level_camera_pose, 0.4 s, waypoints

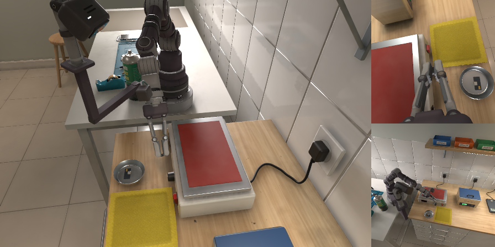R -53 402 380, 16 74 -65, -97 0 -23, 5. Camera 526, 0 65 76, 100 0 0
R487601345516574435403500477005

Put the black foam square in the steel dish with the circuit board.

R468614348500574433400499500002
